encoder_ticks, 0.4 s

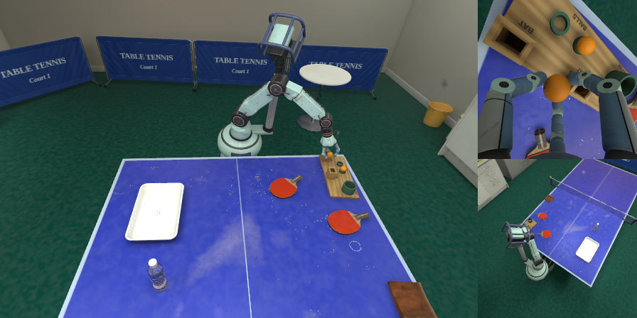R joints -64 28 94 -15 35 70, 249 546 121, 13 30 -95, 99 3 14, 34, tips 0 -26 146, 21 13 146, -21 13 146. Torso joints 153. Base. Camera 1513 -143 1178, -76 7 -65, 6 100 3
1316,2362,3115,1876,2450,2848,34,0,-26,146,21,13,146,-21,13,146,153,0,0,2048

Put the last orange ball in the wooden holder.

1257,2456,2987,1847,2462,2870,19,0,-25,146,19,11,145,-20,12,145,153,0,0,2048
